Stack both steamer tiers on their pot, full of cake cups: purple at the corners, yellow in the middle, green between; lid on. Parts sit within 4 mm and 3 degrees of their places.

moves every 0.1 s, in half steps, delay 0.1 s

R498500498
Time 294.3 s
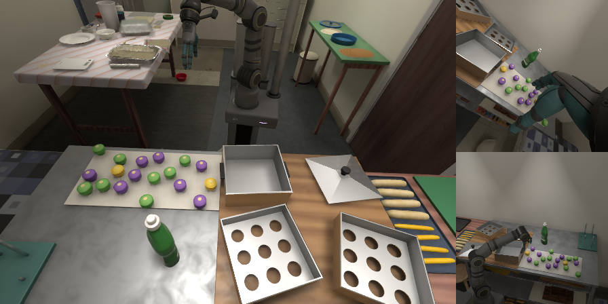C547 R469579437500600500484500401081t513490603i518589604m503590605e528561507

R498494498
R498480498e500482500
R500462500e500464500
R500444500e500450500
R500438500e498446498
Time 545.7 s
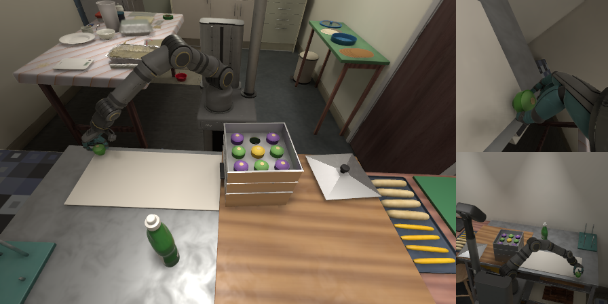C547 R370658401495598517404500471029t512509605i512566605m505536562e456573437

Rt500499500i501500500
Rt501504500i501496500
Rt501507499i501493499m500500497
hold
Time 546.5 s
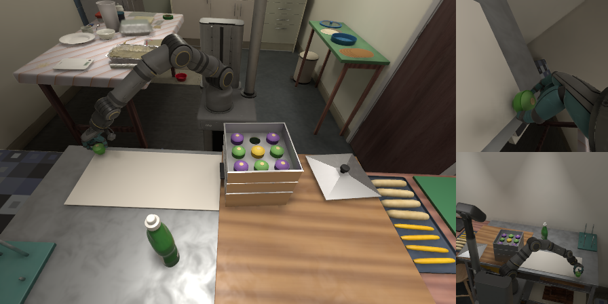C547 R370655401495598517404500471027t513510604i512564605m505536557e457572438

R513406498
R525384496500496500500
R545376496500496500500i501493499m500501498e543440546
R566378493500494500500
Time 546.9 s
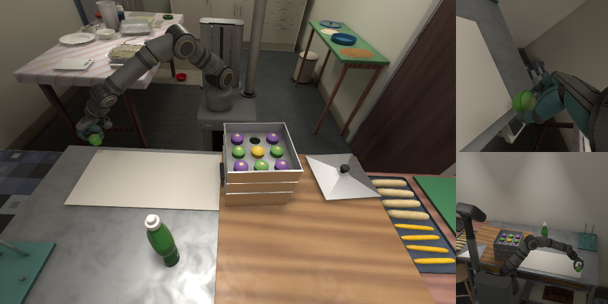C547 R373638401494598516405500469027t513511604i512564605m505537555e461563443

R589394491500494500500
R610412488500494498500
R624434487500494498500
R634452486500494498500
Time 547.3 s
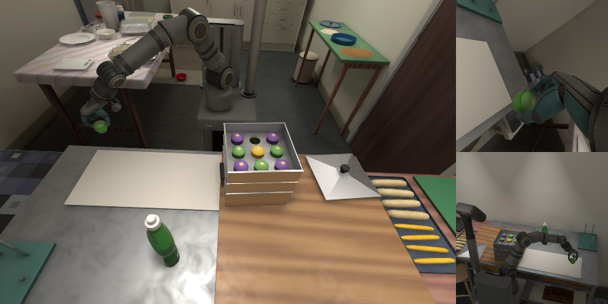C547 R389622399494599516406500466028t513511604i513564605m505537554e473554452

R640466485500494500500
R642472486502494500500
R642476486502494498500
R642476486500494498500
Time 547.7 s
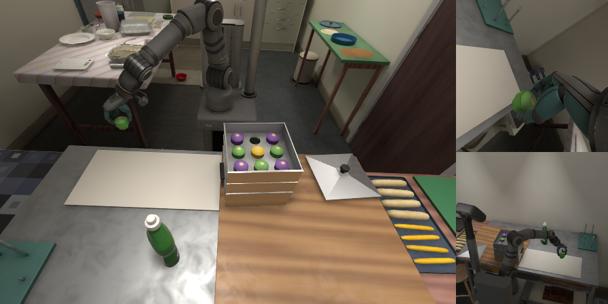C547 R413617397493598516407499462028t513511604i513564605m505537554e484548462

R642476486500494498500
R642476486500492498500
R643476484500492498500
R643478484502492498500
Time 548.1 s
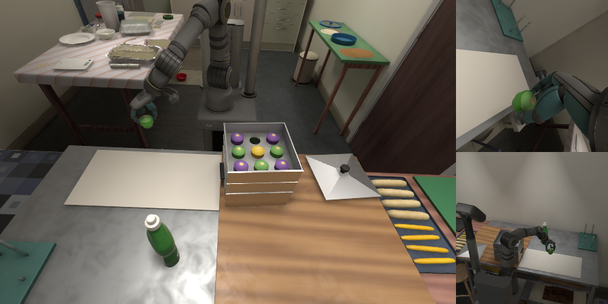C547 R436613395493599515409500459028t513511604i513564605m505537554e490546471

R643478484502494500500
R642478486502494500500
R643476484500492500500
R642476486500492498500
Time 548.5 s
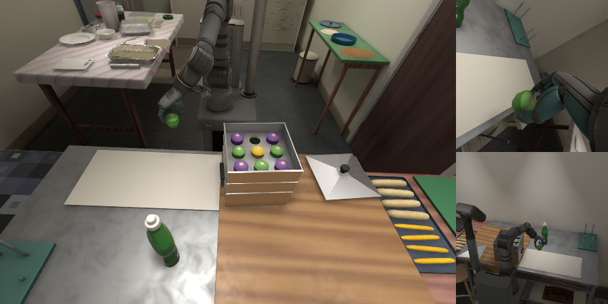C547 R460609393491598515411499455027t513511604i513564605m505537554e493546476

R643474484500492498500
R642476486500494498500
R641476483500494498500
R640476485500494498500
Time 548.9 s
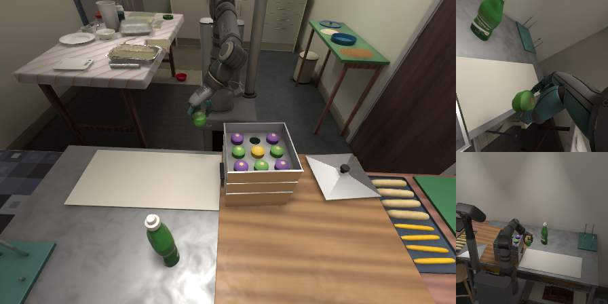C547 R483605390491598515413499451027t513511604i513564605m505537554e494546475

R640478485500494498500
R642480486500494498500
R640492485500494500500
R638508485500494500500
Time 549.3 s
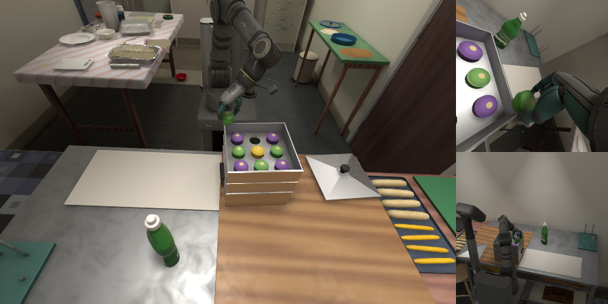C547 R507602388491599515414500448027t513511604i513564605m505537554e497547467

R622534486
R595558490500496498500
R562568494
R531562497
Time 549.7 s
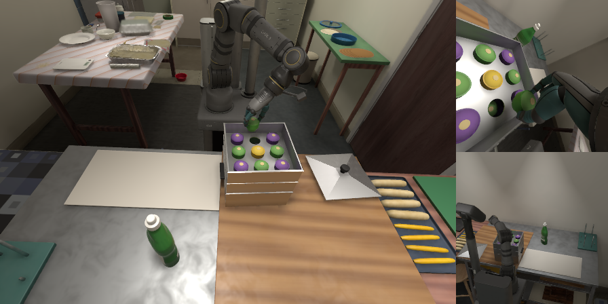C547 R525609386490598514416500446027t513511604i513564605m505537554e501550456

R513546498500498500500
R502526498
R498512500
R498504500
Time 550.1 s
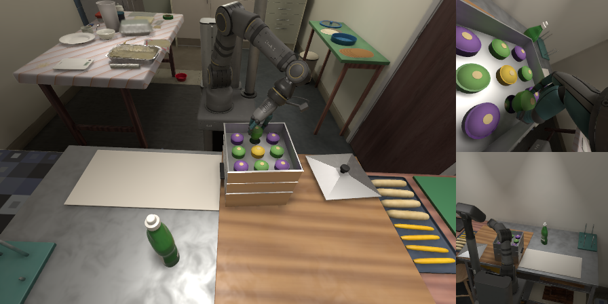C547 R526615386490598514416500446027t513511604i513564605m505537554e502550454

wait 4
R496500499
R494500499
hold
R496498499
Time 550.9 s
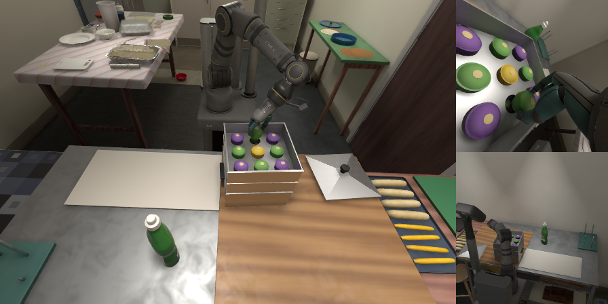C547 R526616386490598514416500446027t513511604i513564605m505537554e502550454

hold
hold
R498510498
R501522496
R501532496
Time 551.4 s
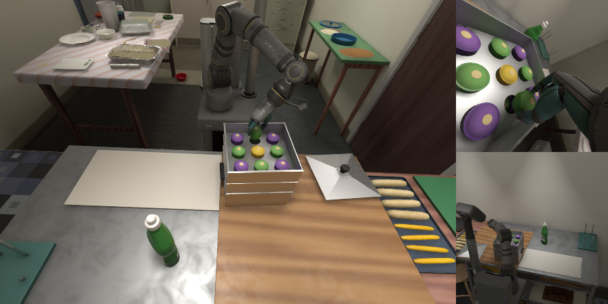C547 R526616386490598514416500446027t513511604i513564605m505537554e502551454

R498532498
R498530498
R498524500
R498516500
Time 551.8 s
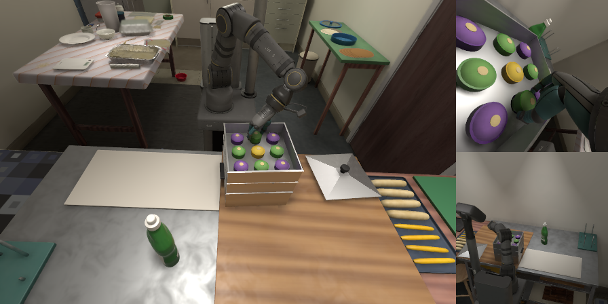C547 R526622386490598514416500446027t513511604i513564605m505537554e502551452

hold
Rt501507500
hold
hold
Rt500504500i500497500
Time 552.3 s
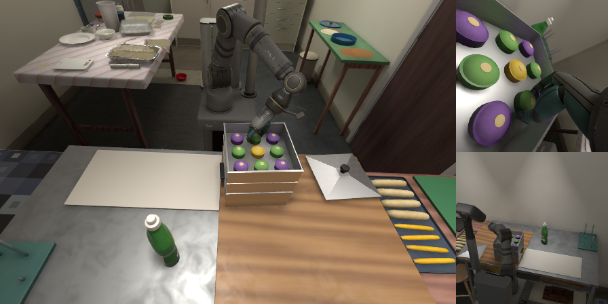C547 R526623386490598514416500446030t513508604i512565605m505537554e503551452

Rt500500499i500501500
Rt500499500
Rt500498500i500502500
Rt500498500i500502500
Rt500497500i500503500
Rt500496500i500507500m500499503
Rt500497500m500500505
Rt500499500m500500505
Ri500502500m500500505
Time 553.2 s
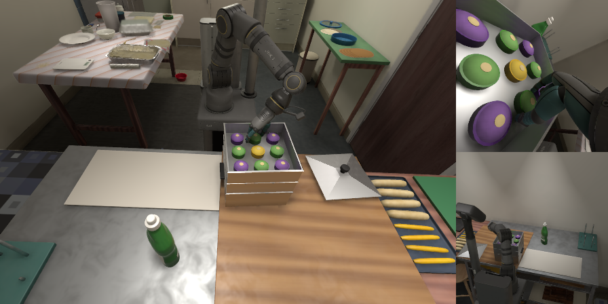C547 R526623386490598514416500446037t512505604i512572605m505537558e503551452

R498490498
R498474498
R499448496500498498500m500500501
R501420496500494498500m500500501
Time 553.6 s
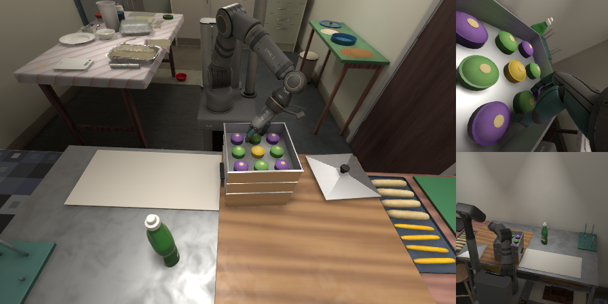C547 R526621386490599514416500446037t513505604i512573605m505537561e502551453

R519412495500486500500
R549420496498472500500
R578446495498460498500
R590472493496454497500
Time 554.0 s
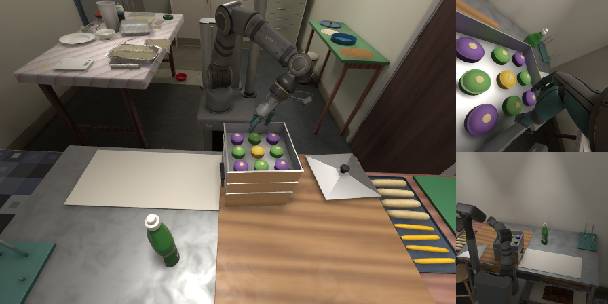C547 R531608385490599513422500437037t513505604i512573605m505537562e503550455

R595492492496452497500
R590504493496452497500
R586508494499452496500
R580512495499452496500
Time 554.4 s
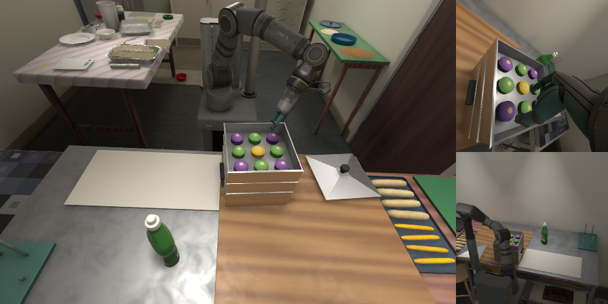C547 R546606384488599508442500419037t513505604i512573605m505537562e506551453

R578514495499452496500
R576516495499452496500
R574516494499452496500
R570518494499452494500e505508483
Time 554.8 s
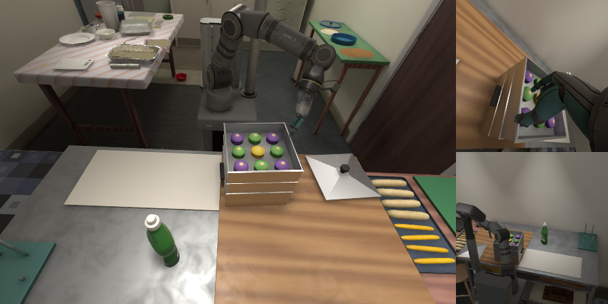C547 R560608383488599504466500406037t513505604i512573605m505537562e508553451

R570518494499452494500
R568518493499452494500
R568518495499452496500
R568518495499452496500
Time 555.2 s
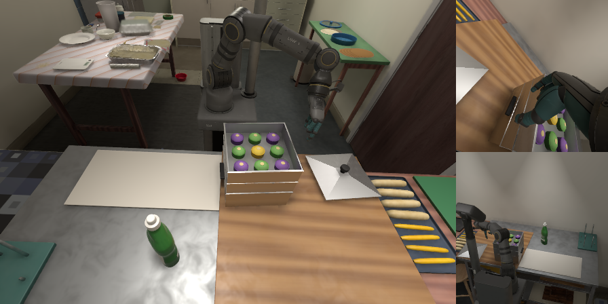C547 R572611382490599501493500400037t513505604i512573605m505537562e509554448

R568520495499452494500
R566522493501452494500
R566524493501452494500
R566524493501452494500
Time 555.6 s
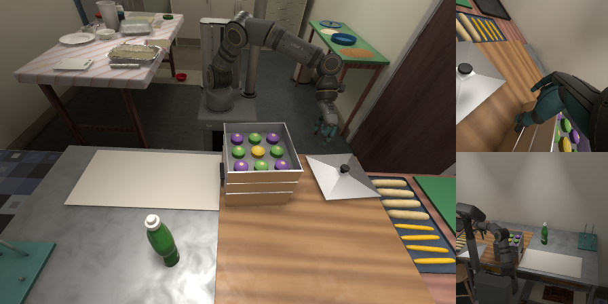C547 R583615381492600499520500402037t513505604i512573605m505537562e511557444

R566526495501452494500
R568528495501452496500
R568532493501452496500
R568534493503452496500
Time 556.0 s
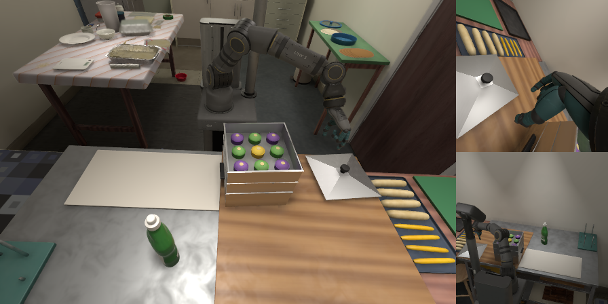C547 R595620380495600498546500411037t513505604i512573605m505537562e514562438

R568538493503452494500
R568544493503454494500
R568552493503454494500
R566562493503452496500
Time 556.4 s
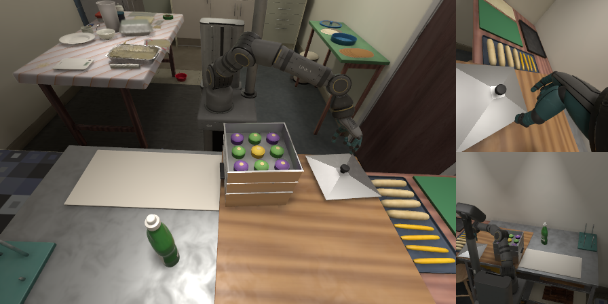C547 R607626379497600498568501427037t513505604i512573605m505537562e519571431

R560570494503454496500
R547576496503458496500
R531570495503468496500
R516560499500476498500
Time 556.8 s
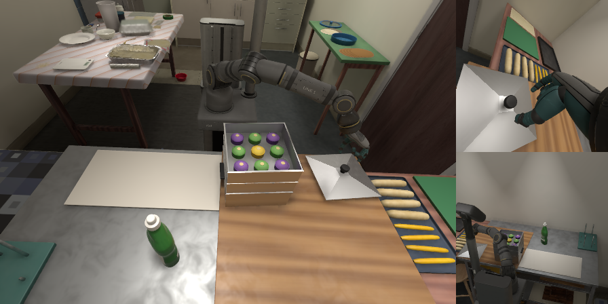C547 R617638379499600500585501447037t513505604i512573605m505537562e524584425

R506542499500486498500
R502524500
hold
R498502500
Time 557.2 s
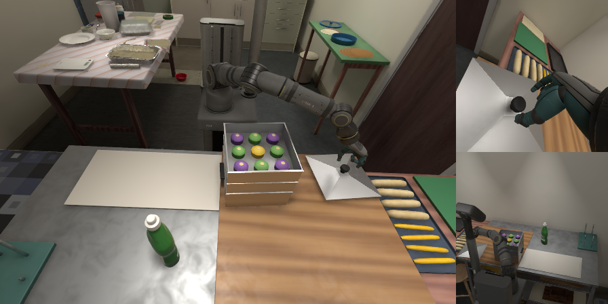C547 R619645378500600500589500454037t513505604i512573605m505537562e525588424

hold
hold
R498512500t500505500i500495500
R500524502e499514494
R500532502t500505500i500495500
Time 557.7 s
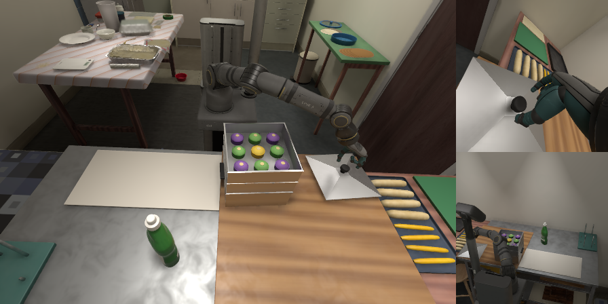C547 R618646378500600500589500454034t513507604i512571605m505537562e525588423

R500532502t500504500i500495500
R498524500t500504500i500495500
R498518500t500504500i500495500
Rt500504500i500495500
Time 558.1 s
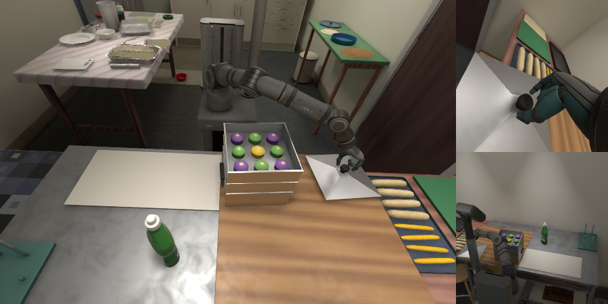C547 R619651379500600500589500454026t513512604i512565605m505537562e525590422

Rt500504500i500495500
Rt500504500i500495500
Rt500504500i500495500
Rt500504500i501500500
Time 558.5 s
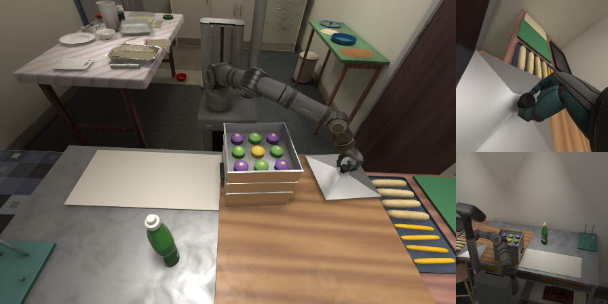C547 R619652379500600500589500454019t513517604i512560605m505537562e525591422

Rt500506499i501493499
Rt502520494i503479493m500500498
Rt503533487i505466484m500500497
Rt504537484i506464481
Rt504537483i506464481m500500497
Ri506464481
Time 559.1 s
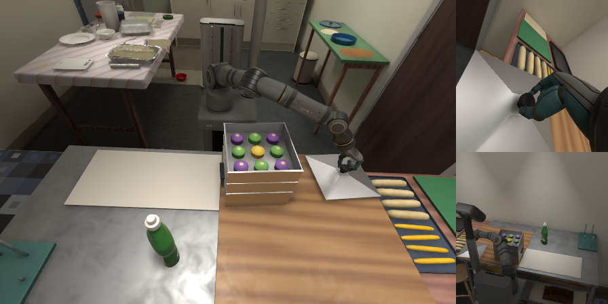C547 R619652379500600500589500454015t513520604i513557605m505537558e525591422

R498496500m500500497
R498490500
R498482500
R498470500t505537483m500500498
R496458499
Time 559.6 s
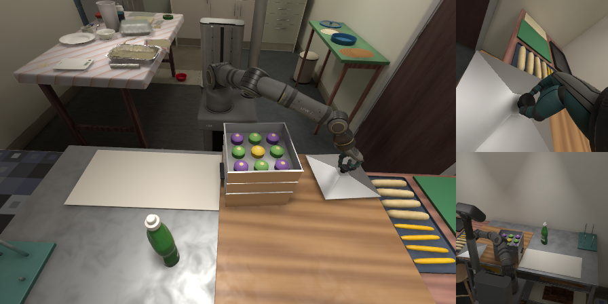C547 R619651379500600500589500454015t513520604i513557605m505537556e525590423

R496440499
R496422499m500501498
R494404501
R490390500
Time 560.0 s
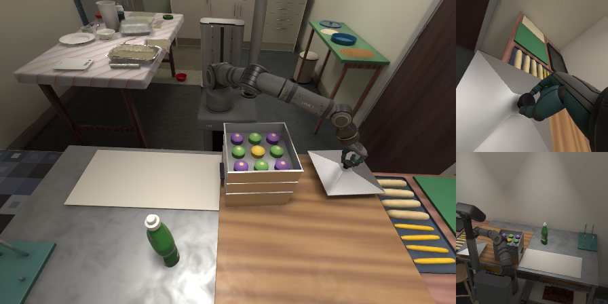C547 R619641378500600500589500454015t513520604i513557605m505537554e524586424

R486380500
R480376499
R472376499
R464378498
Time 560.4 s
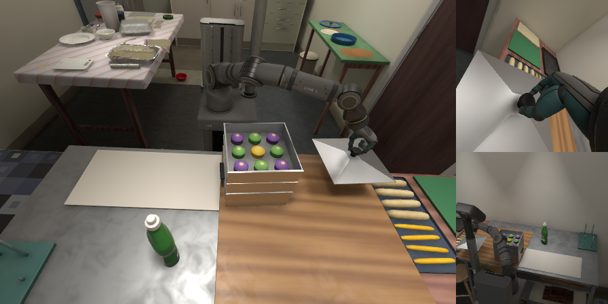C547 R616622378500600500589500454015t513520604i513557605m505538553e523580427

R450382496500502500500
R438390496
R422402493e447458503
R406420492e425454501
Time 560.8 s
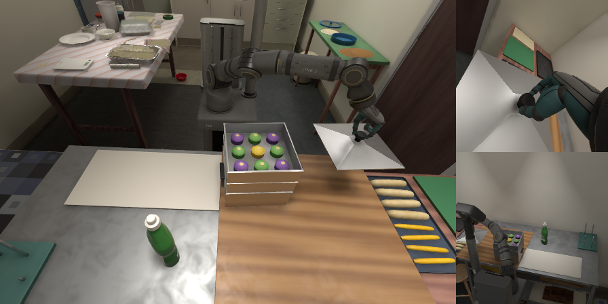C547 R609604378500600500588500453015t513520604i513557605m505538553e518573429

R392442492e406452504
R382464490e397452511
R376482491500502500500e393456518
R374492491e396462525
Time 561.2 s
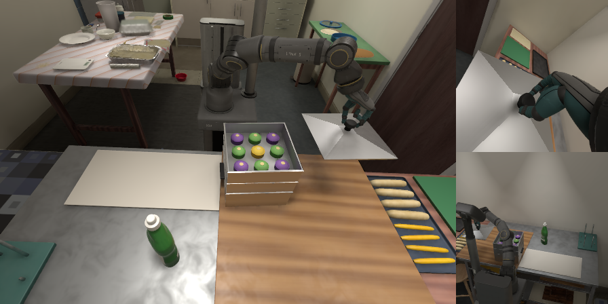C547 R591595376501600500588499453015t513520604i513557605m505538553e501565430

R374496491e402470528
R374496491e408476531
R374496489
R372496488502502502500
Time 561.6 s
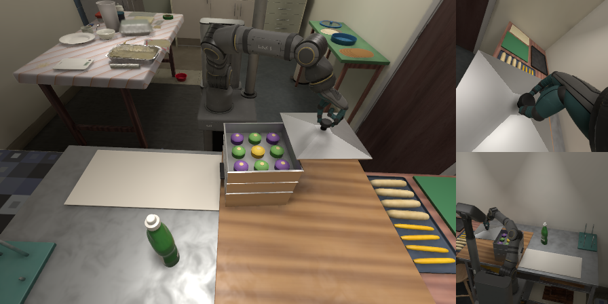C547 R571594374501600499588499452015t513520604i513557605m505538553e485561435

R372496488
R374496489
R376494489
R378494489e430508529
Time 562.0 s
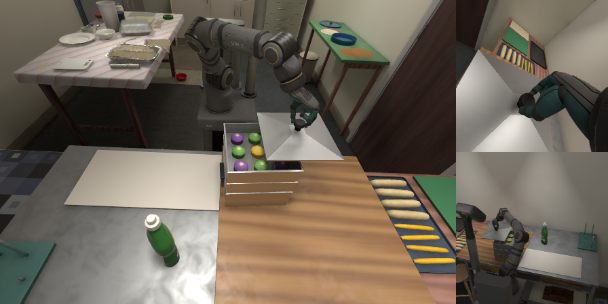C547 R550594372500600500588500452015t513520604i513557605m505538553e473559441

R386498491
R400504491
R424510493
R452518496
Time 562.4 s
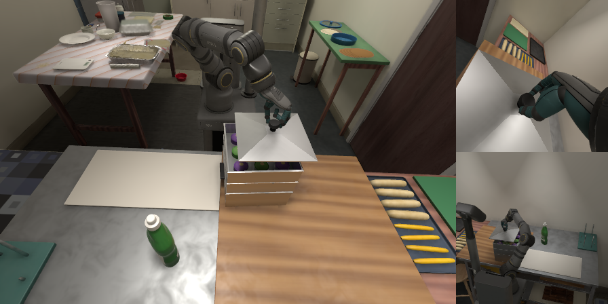C547 R532594370500600500588500452015t513520604i513557605m505538553e464561445

R476518498500502500500
R490514498
hold
R498502500500500500500
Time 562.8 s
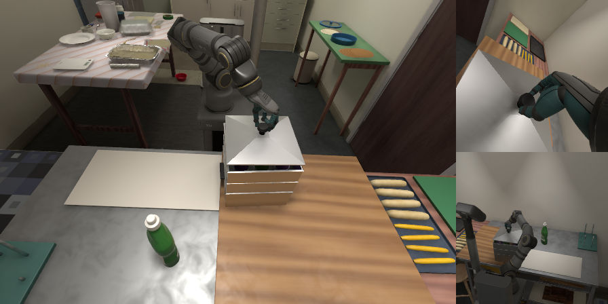C547 R528597370500600500587500451015t513520604i513557605m505538553e462562446

hold
hold
hold
R500500500500498500500
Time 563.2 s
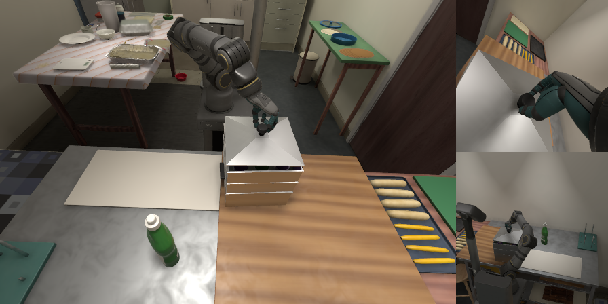C547 R528598370500600500587500451015t513520604i513557605m505538553e462562445

R502504500502494500500
R502508500
R502512500502494500500
R500516500
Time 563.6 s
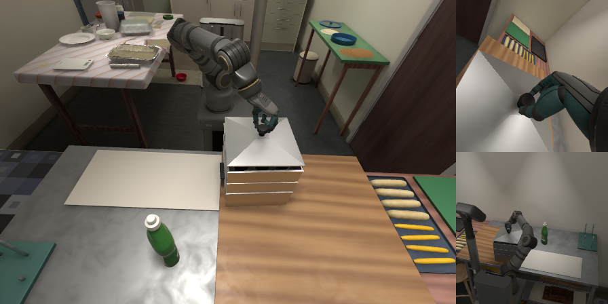C547 R528599370500600501588501453015t513520604i513557605m505538553e461563444

R500518502
R500518500500498500500
R500514500
R500510500
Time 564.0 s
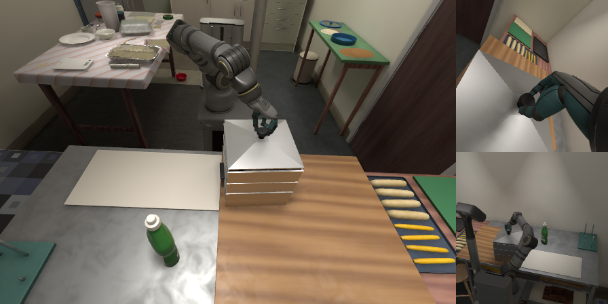C547 R528602370500600501589501455015t513520604i513557605m505538553e461564444

R498506500
hold
R498500500
hold
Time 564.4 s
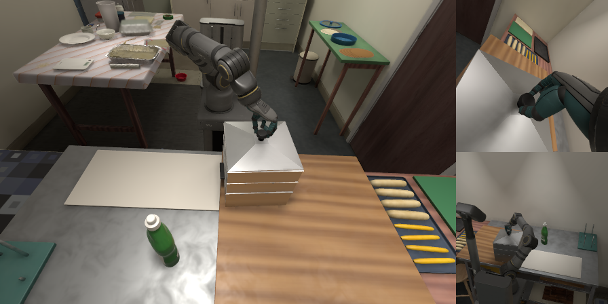C547 R528603370500600501589501455015t513520604i513557605m505538553e461564444

hold
R500500500t502520494i503480493
Rt499500500i500499500
Rt500499500i500501500
Rt500499500i500502500
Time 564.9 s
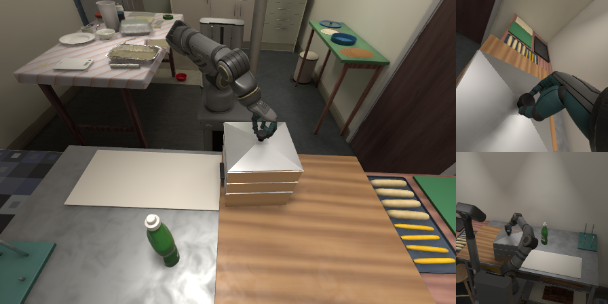C547 R528604370500600501589501455018t513518605i512559605m505538553e461564444

Rt500499500i500502500
Rt500498500i500502500
Rt500492499i500508500m500499503
Rt500488499i500513500m500499506
Rt500488500i500513500m500499506
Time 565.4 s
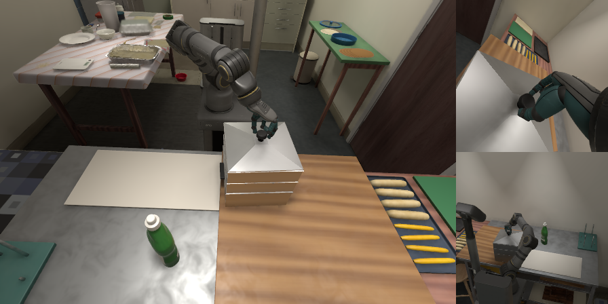C547 R528604370500600501589501455026t513512604i512565605m505537555e461564444

Rm500500505
Rt500497500m500500504
hold
R498490500
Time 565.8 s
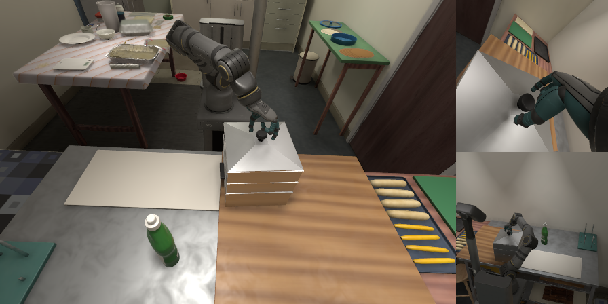C547 R528604370500600501589501455040t513503604i512576605m505537561e461564444

R498474500
R498452500
R500428500
R500410500
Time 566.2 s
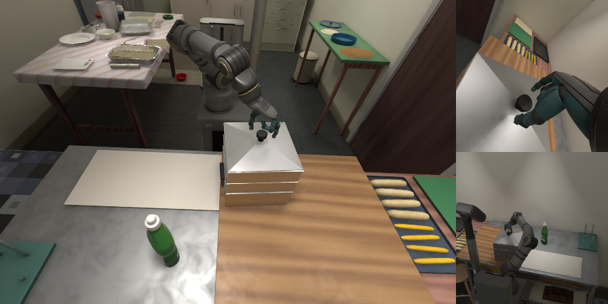C547 R528599370500600501589501455040t513503604i512576605m505537562e462563444

R500398500
R498404502
R498420500
R498444500
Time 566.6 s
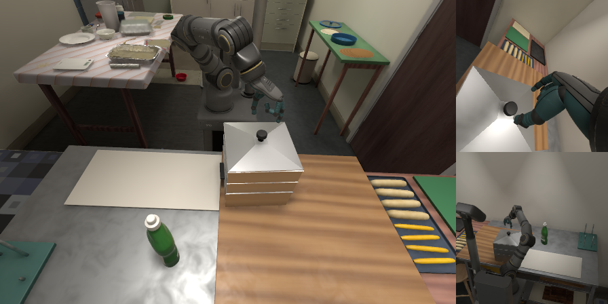C547 R528583370500600501589501455040t513503604i512576605m505537562e467560443

R500468500
R500484500
hold
R498498500
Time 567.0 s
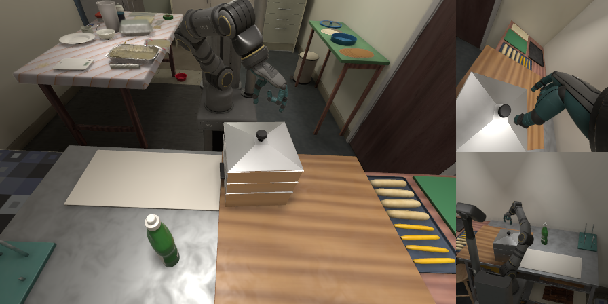C547 R528578370500600501589501455040t513503604i512576605m505537562e469560442

hold
hold
hold
hold
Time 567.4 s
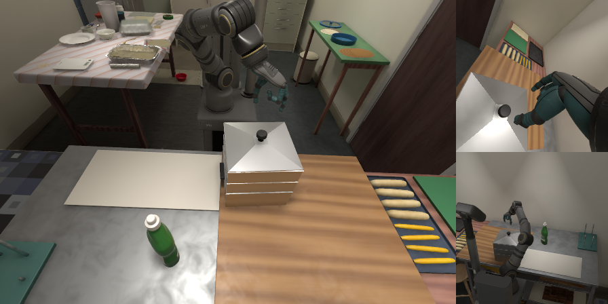C547 R528578370500600501589501455040t513503604i512576605m505537562e469560443

hold
hold
hold
hold
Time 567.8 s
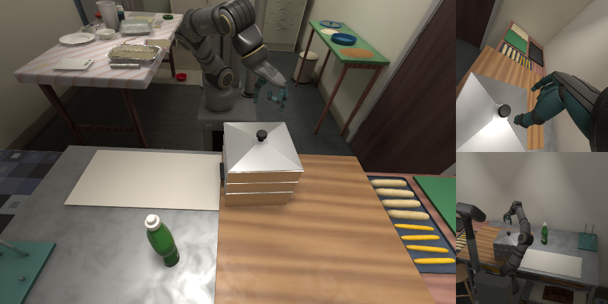C547 R528578370500600501589501455040t513503604i512576605m505537562e469560443

done
